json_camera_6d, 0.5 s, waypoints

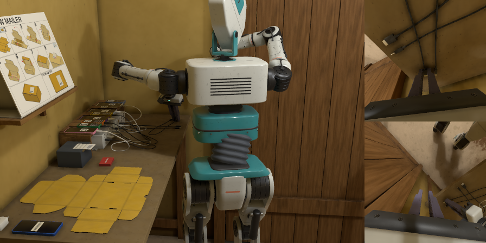R 157 -142 2232, -8 89 45, -85 18 -50, 20. L -34 -16 2295, 19 75 63, -90 -12 42, 15. Base. Camera 703, -2 -95 -31
{"right": {"position": [0.157, -0.142, 2.232], "rotation": [0.522, 0.427, -0.738, -0.849, 0.177, -0.498], "gripper": 0.020}, "left": {"position": [-0.034, -0.016, 2.295], "rotation": [-0.389, 0.651, -0.652, -0.901, -0.121, 0.416], "gripper": 0.015}, "base": [0.000, 0.000, 0.000]}

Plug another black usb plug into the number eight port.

{"right": {"position": [0.157, -0.143, 2.232], "rotation": [0.522, 0.427, -0.739, -0.849, 0.177, -0.498], "gripper": 0.020}, "left": {"position": [-0.038, -0.040, 2.287], "rotation": [-0.361, 0.649, -0.670, -0.915, -0.109, 0.387], "gripper": 0.000}, "base": [0.000, 0.000, 0.000]}
